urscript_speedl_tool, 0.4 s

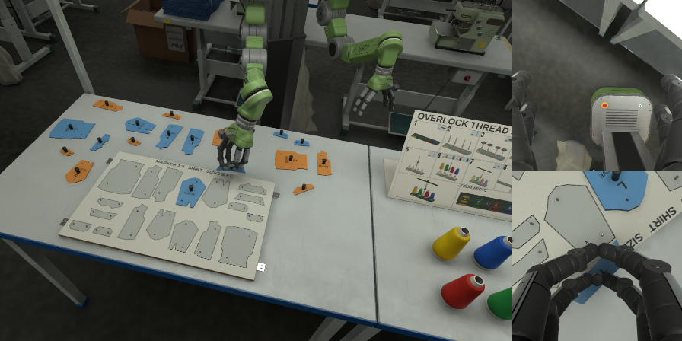R -46 745 682, -31 91 -26, -65 -1 76, 0, tips 18 -5 146, 18 8 146, -18 12 147, -18 -12 147. L 526 741 1018, 6 98 -17, -94 0 -34, 126, tips 18 74 147, 18 -74 147, -18 -74 147, -18 74 147. Base. Camera 826, 4 75 66, 100 -6 0

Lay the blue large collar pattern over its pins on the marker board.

speedl(in_tool([0.013, -0.214, 0.026, -0.10, 0.01, 0.22]), a=5) # right
rq_move(255) # right
set_thumb([0.000, 0.000, 0.000]) # right
set_index([0.000, 0.000, 0.000]) # right
set_middle([0.000, 0.000, 0.000]) # right
set_ring([0.000, 0.000, 0.000]) # right
speedl(in_tool([0.000, 0.000, 0.000, 0.00, 0.00, 0.00]), a=5) # left
rq_move(0) # left
set_thumb([0.000, 0.000, 0.000]) # left
set_index([0.000, 0.000, 0.000]) # left
set_middle([0.000, 0.000, 0.000]) # left
set_ring([0.000, 0.000, 0.000]) # left
set_base([0.000, 0.000, 0.000])
